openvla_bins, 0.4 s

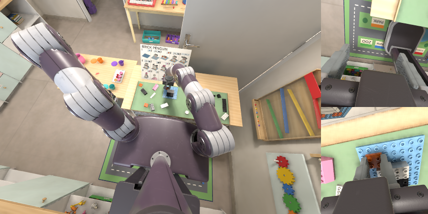R 67 -181 991, -1 36 93, 98 17 -6, 25. L -336 -25 748, 0 36 93, 99 16 -6, 94. Base. Camera 895, 0 -36 -93

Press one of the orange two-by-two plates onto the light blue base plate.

127 130 133 127 129 128 1 128 128 128 128 128 128 255 128 128 128
